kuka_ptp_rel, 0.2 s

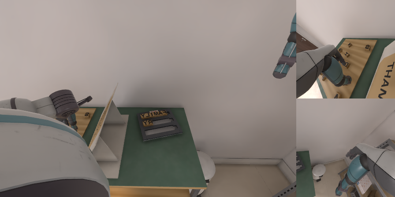R joints 118 20 -64 111 70 -113 81, 596 76 1373, 0 0 -100, 100 0 0, 119, tips 21 -14 152, 30 130 154, 6 130 155. L joints -53 42 61 137 32 -101 104, 166 685 954, -3 1 -100, 25 -97 -2, 29, tips 22 -24 153, 22 -92 154, 9 -54 92. Torso joints 508. Base. Camera 153 65 1493, 53 60 -60, 75 -66 0

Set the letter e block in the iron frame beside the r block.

R: PTP_REL {A1 0.65, A2 -0.15, A3 0.32, A4 -0.08, A5 0.21, A6 -0.35, A7 0.00}
L: PTP_REL {A1 1.61, A2 -5.69, A3 -4.08, A4 -0.18, A5 -5.66, A6 2.34, A7 -0.21}
L: GRIP(28.8)
SET_torso({t1 -3.1})
